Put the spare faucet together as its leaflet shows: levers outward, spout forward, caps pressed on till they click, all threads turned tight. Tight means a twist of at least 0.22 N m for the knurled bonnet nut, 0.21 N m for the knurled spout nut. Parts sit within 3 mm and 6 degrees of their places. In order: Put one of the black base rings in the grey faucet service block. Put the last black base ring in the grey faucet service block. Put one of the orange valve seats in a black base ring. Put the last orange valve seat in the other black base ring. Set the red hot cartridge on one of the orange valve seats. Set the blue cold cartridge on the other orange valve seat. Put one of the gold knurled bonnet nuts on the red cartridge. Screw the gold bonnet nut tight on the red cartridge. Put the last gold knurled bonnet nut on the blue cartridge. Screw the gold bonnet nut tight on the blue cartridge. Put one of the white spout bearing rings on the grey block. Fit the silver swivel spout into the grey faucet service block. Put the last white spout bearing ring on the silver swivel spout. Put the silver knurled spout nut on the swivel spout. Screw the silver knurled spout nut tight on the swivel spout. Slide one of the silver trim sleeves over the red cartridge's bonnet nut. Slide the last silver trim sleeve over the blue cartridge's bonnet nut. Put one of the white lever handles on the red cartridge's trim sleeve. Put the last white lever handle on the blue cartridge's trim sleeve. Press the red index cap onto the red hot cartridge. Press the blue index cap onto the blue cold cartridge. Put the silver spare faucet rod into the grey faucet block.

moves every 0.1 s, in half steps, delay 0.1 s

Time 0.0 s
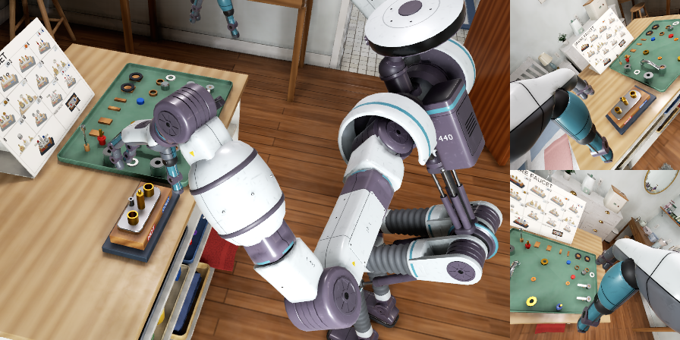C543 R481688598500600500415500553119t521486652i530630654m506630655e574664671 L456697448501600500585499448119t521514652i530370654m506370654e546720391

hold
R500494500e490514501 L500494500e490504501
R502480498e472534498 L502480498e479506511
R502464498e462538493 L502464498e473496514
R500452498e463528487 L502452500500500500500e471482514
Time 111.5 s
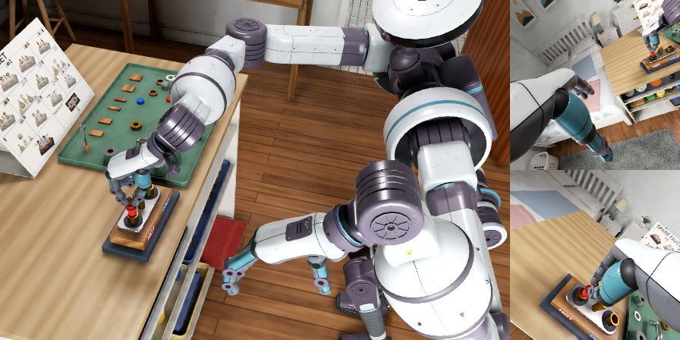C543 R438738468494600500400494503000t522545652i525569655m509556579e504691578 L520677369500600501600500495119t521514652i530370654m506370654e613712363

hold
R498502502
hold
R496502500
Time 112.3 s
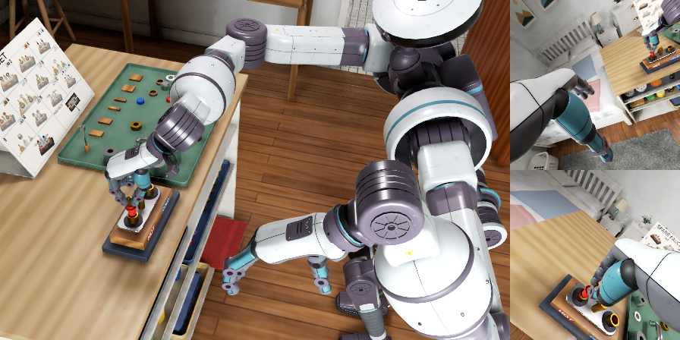C543 R437738468494600500400494503000t522545652i525569655m509556579e504691577 L520677369500600501600500495119t521514652i530370654m506370654e613712363

R502500498
R504500498
R504502500
Rt502507499i502491497
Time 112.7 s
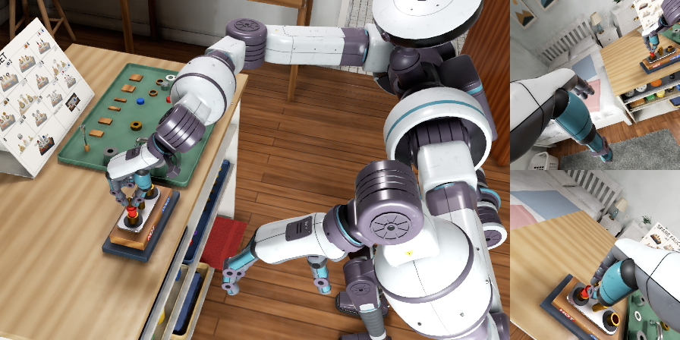C543 R438738468494600500400494503000t522545652i525569655m509556579e504691577 L520677369500600501600500495119t521514652i530370654m506370654e613712363

R502502502
R502502502
R500502504
hold
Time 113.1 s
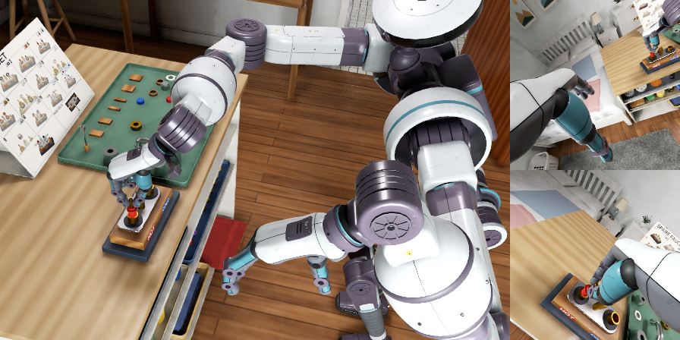C543 R438738468494600500400494503000t522544653i525568655m509556579e504692578 L520677369500600501600500495119t521514652i530370654m506370654e613712363

R498502504
hold
R498502502
R498502502
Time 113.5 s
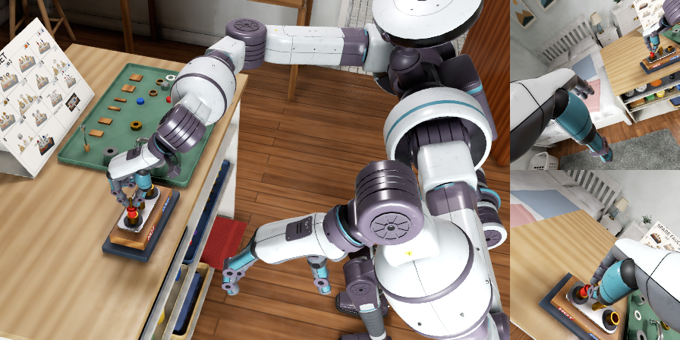C543 R438739469494600500400494503000t522544653i525568655m509556579e504692578 L520677369500600501600500495119t521514652i530370654m506370654e613712363

R496502502
hold
R496502500
R496502498
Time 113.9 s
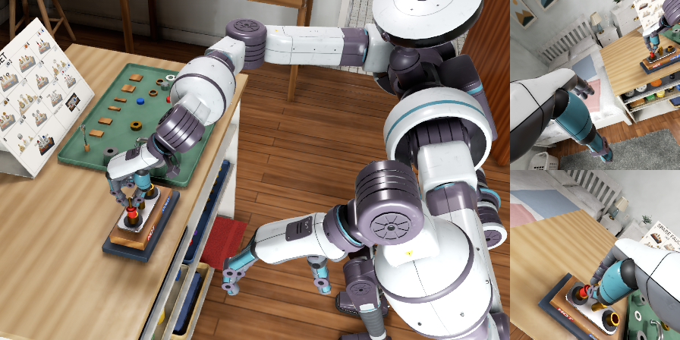C543 R437739469494600500400494503000t522544653i525568655m509556579e504692578 L520677369500600501600500495119t521514652i530370654m506370654e613712363

R498502498
R502502496t502509497i500492497
R504502496
hold
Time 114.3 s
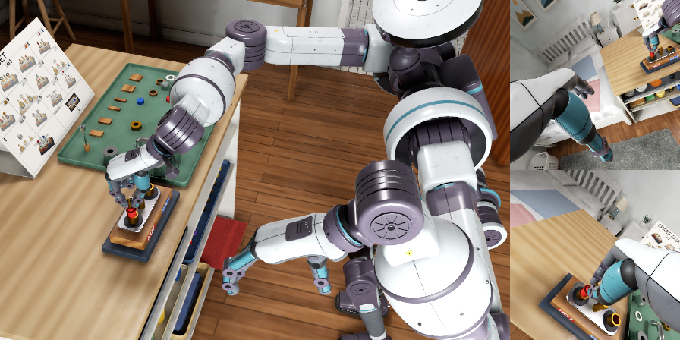C543 R438739468494600500400494503000t522545653i525568655m509556579e504693578 L520677369500600501600500495119t521514652i530370654m506370654e613712363

hold
hold
R500502500
R502506498
R502510498
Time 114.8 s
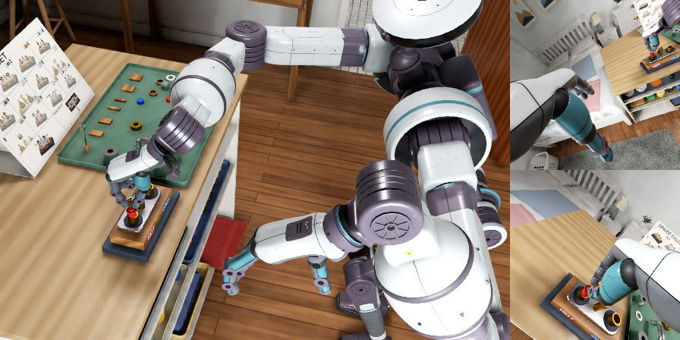C543 R438740468494600500400494503000t522545653i525569655m509556579e504693578 L520677369500600501600500495119t521514652i530370654m506370654e613712363

R502512498
R502510498
R500506498
R500504500
